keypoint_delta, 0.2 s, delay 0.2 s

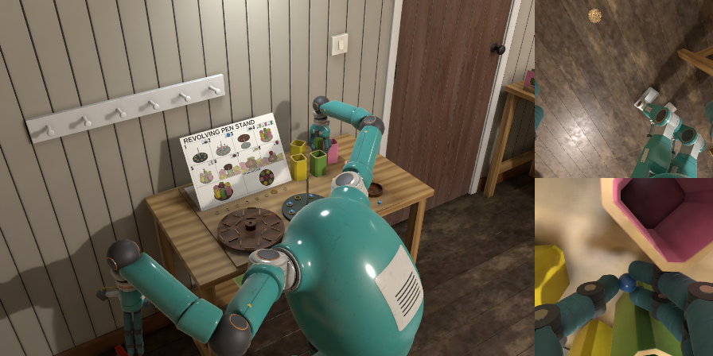R 190 1140 1929, -2 100 0, 89 1 -46, 6, tips 0 -12 146, 12 12 147, -12 12 147. L -350 989 852, 0 100 0, -3 0 100, 126, tips 0 75 145, 12 -74 147, -12 -74 147. Base. Camera 1998, -2 55 84, 100 3 0

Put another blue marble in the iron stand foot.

R499455497505500497494499503t500504498i500496499m500496498
